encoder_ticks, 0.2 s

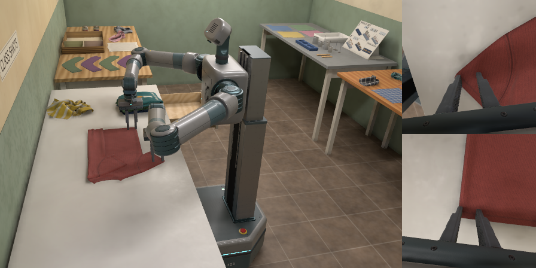R joints 87 43 -97 123 83 -83 -11, 499 -187 797, 0 0 -100, 100 1 0, 31. L joints 86 42 -99 139 79 -84 8, 401 165 797, 0 0 -100, 100 0 0, 34. Torso joints 608. Base. Camera 599 1710 1805, -23 -84 -49, -97 24 4
3034,2542,944,3442,2987,1101,1925,31,3030,2522,918,3625,2949,1087,2138,34,608,0,0,2048

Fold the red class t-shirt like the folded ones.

3031,2542,943,3442,2984,1102,1925,31,3026,2522,915,3624,2943,1088,2138,34,608,0,0,2048
